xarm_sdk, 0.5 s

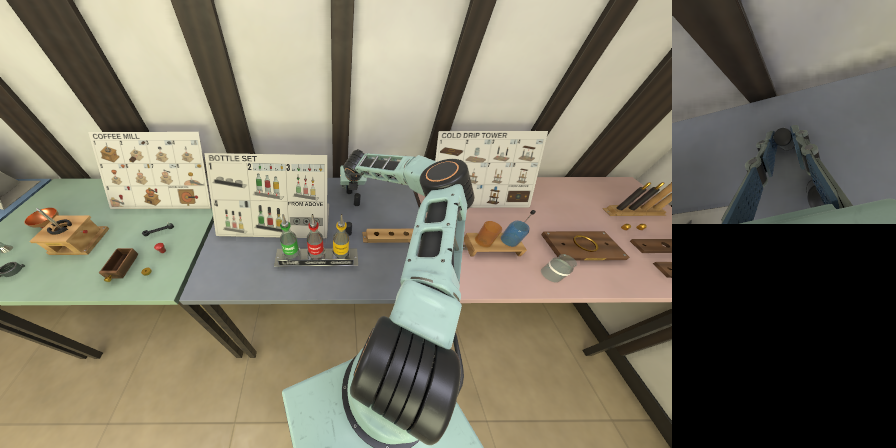R 766 -266 44, 57 -20 -79, -34 -94 0, 26. Base. Camera -7 106 729, 63 -25 -74, -37 -93 0
arm.set_servo_cartesian([765.5, -265.7, 43.5, -179.7, -37.4, -20.1])
arm.set_gripper_position(161)
base.move(0.0, 0.0, 0.0)

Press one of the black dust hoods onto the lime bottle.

arm.set_servo_cartesian([735.3, -249.6, 107.8, -179.7, -37.7, -18.1])
arm.set_gripper_position(90)
base.move(0.1, 0.2, 0.0)
